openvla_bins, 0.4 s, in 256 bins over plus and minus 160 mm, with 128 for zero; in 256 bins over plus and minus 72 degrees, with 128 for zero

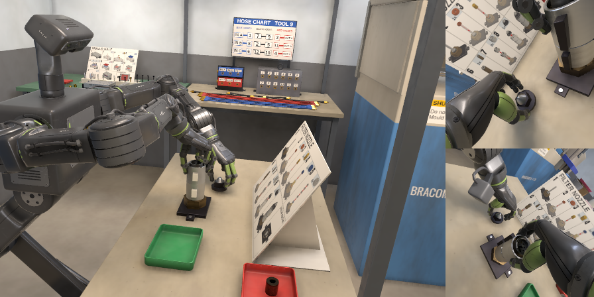R -81 60 1081, -6 94 34, 90 -10 42, 48, tips 14 15 124, 24 78 125, 5 78 125, -10 43 56, -22 42 51. L -11 112 1240, -6 94 34, -81 -24 53, 49, tips 15 -15 124, 24 -79 125, 6 -79 125, -10 -40 67, -22 -39 60. Base. Camera 572, 6 -94 -35

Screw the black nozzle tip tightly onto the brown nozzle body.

128 128 128 128 128 128 93 125 96 138 130 145 133 128 145 134 128 128 128 128 128 128 128 128 128 128 129 128 71 128 118 128 128 137 128 128 136 128 128 128 128 128 128 128 128 128 128
